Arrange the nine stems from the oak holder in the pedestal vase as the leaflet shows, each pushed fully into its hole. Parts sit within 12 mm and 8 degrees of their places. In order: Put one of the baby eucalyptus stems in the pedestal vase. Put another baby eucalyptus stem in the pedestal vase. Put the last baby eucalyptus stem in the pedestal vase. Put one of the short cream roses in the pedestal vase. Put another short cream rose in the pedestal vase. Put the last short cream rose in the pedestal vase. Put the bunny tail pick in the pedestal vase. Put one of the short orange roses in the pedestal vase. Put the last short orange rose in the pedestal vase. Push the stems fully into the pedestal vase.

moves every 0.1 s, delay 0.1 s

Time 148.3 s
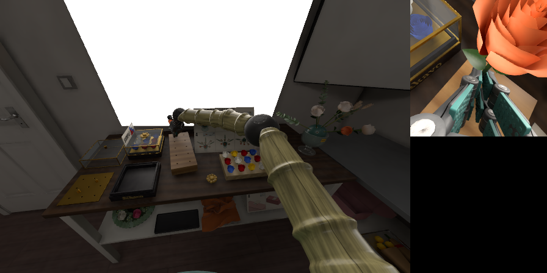C534 R446632462468583546581498559004e549562353

R500469499
R500480499
R500493499
hold
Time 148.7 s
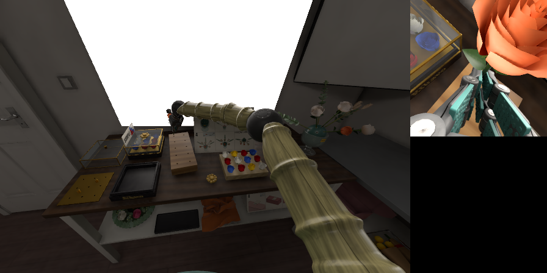C533 R446622461468583546581498559004e550556352

hold
R504492496499502500500
R510484492498503500500
R519477485496504500500e520476495
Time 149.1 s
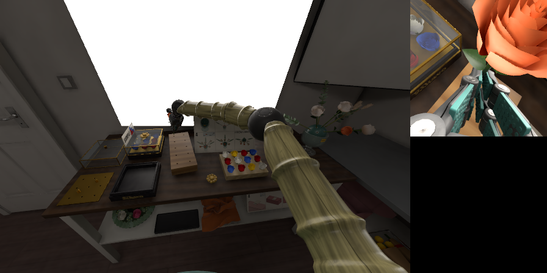C534 R448620460469583546582499557004e551555352

R527476479494507501500e528471493
R533475476494509501500e533468490
R538476474494510500500
R542478474494511499500
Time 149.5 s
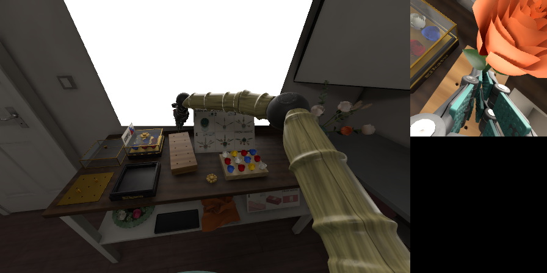C533 R460609451473586543588503547004e563542348

R544480475495512499500
R545483476496512499500
R546485476497513498500
R548487478498513498500
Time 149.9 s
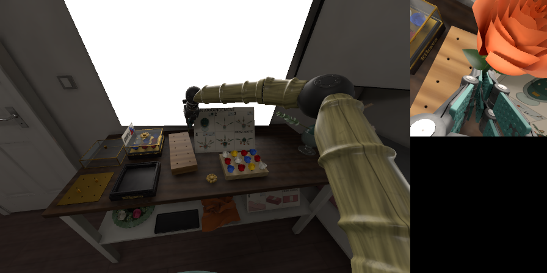C533 R479601440482589543595505531004e579529341

R548489480499513497500
R550492481500513497500
R551493483502513497500e526474476
R552495484504513496500e524474475
